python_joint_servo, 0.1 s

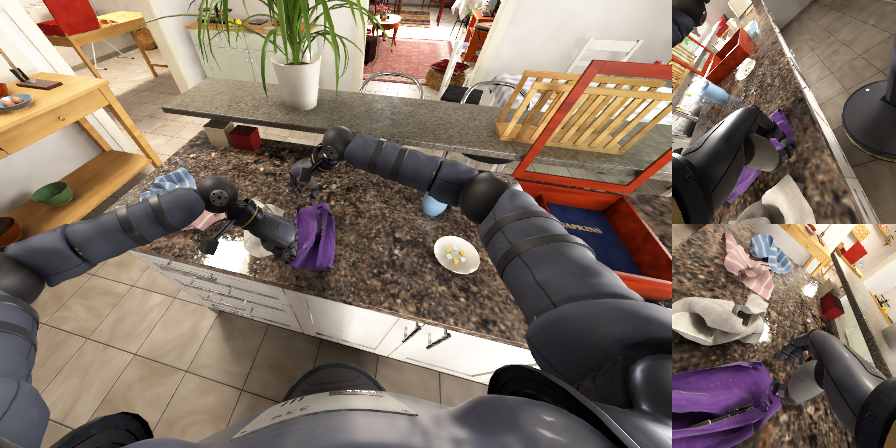R joints 75 18 -79 77 70 -56 6, 617 36 77, 0 1 -100, 62 79 1, 33, tips 15 23 124, 24 71 125, 6 71 125, -10 40 66, -21 39 60. L joints 68 47 -81 108 102 -61 -50, 425 91 44, -1 -1 -100, 22 98 -1, 0, tips 16 -41 123, 17 -54 124, 6 -45 63, -10 -43 56, -22 -42 51. Torso joints 752. Base. Head -6 52. Camera 125 -7 546, 62 -6 -78, -10 -100 0
right.servo_j([1.301, 0.311, -1.371, 1.344, 1.229, -0.972, 0.113])
right.gripper.move(0.033)
right.move_thumb(0.015, 0.023, 0.124)
right.move_index(0.024, 0.071, 0.125)
right.move_middle(0.006, 0.071, 0.125)
right.move_ring(-0.010, 0.040, 0.066)
right.move_little(-0.021, 0.039, 0.060)
left.servo_j([1.185, 0.816, -1.409, 1.887, 1.773, -1.072, -0.873])
left.gripper.move(0.000)
left.move_thumb(0.016, -0.041, 0.123)
left.move_index(0.017, -0.054, 0.124)
left.move_middle(0.006, -0.045, 0.063)
left.move_ring(-0.010, -0.043, 0.056)
left.move_little(-0.022, -0.042, 0.051)
torso.move(0.752)
base.move(0.000, 0.000, 0.000)
head.move(-0.099, 0.902)

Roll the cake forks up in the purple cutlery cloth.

right.servo_j([1.301, 0.309, -1.371, 1.344, 1.226, -0.971, 0.117])
right.gripper.move(0.034)
right.move_middle(0.006, 0.071, 0.126)
right.move_little(-0.021, 0.039, 0.059)
left.servo_j([1.182, 0.819, -1.408, 1.882, 1.775, -1.073, -0.883])
left.move_thumb(0.019, -0.063, 0.112)
left.move_index(0.022, -0.031, 0.113)
